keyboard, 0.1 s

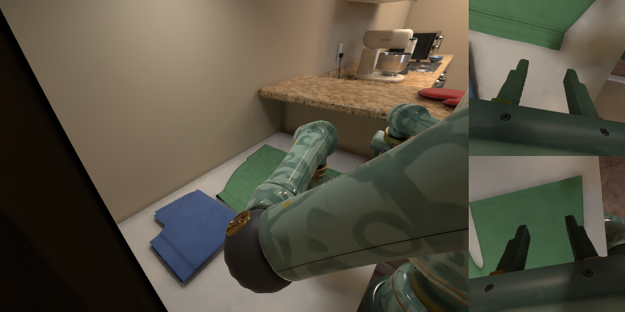R 499 436 621, 14 94 30, 72 11 -68, 46. L 162 427 410, -1 100 -1, 71 0 -70, 46. Base. Camera 591, -3 52 86, 100 6 0

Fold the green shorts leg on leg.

R> f9 L> f9
